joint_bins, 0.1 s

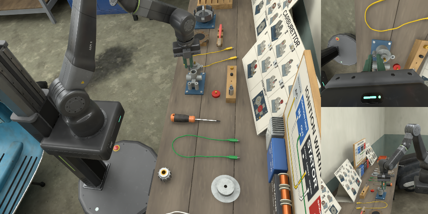R joints -46 43 87 0 50 -56, 453 312 917, 0 0 -100, 98 20 -1, 12. Torso joints 480. Base. Camera 635 -521 1732, -25 57 -78, 97 19 -18

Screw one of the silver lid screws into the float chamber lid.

128 128 128 128 128 128 0 128 128 128 128
